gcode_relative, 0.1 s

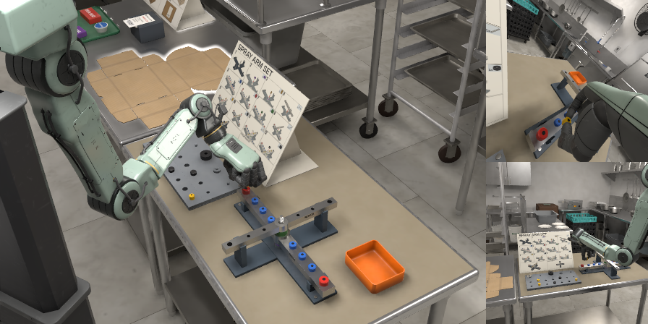R 520 -149 105, 0 -6 -100, -5 -100 6, 2, tips 22 41 128, 24 70 130, 8 53 77, -13 50 68. Base. Camera -636 -864 1265, 66 42 -62, 50 -86 -4

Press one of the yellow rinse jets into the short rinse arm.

G91 G1 X-0.8 Y-24.3 Z3.4 A0.0 B0.0 C0.0 S0.0
